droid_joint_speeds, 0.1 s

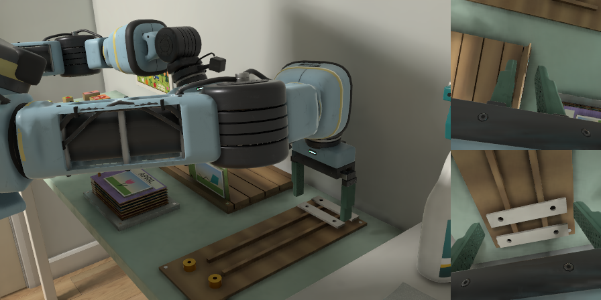R joints 124 38 -104 71 -84 79 -148, 628 -296 826, 1 0 -100, -1 100 0, 110. L joints 115 10 -78 85 90 -71 163, 521 -106 915, 2 -49 -87, -100 0 -2, 24. Torso joints 347. Base. Camera 40 -853 1278, 52 76 -39, 81 -58 -5

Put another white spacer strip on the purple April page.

[-0.08, -0.01, -0.01, -0.01, -0.04, -0.08, 0.01, 0.00, -0.12, 0.01, -0.05, 0.00, -0.10, 0.08, -0.03, 0.78, 0.000, 0.000, 0.000, 0.00]
